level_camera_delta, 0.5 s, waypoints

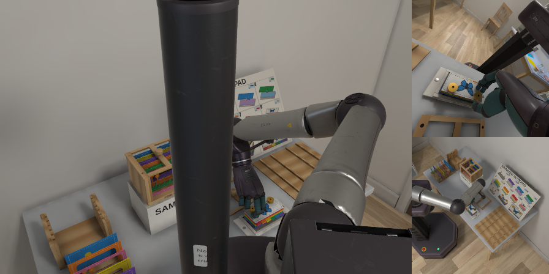R 129 757 717, 0 100 0, 35 0 -94, 30, tips 15 24 124, 24 69 126, 7 69 125, -10 40 61, -22 40 55. Base. Camera 811, -1 57 82, 100 1 0

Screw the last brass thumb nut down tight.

R501490500500448500499t501500500i500500500m500499500r500500504l501499504 B500500500
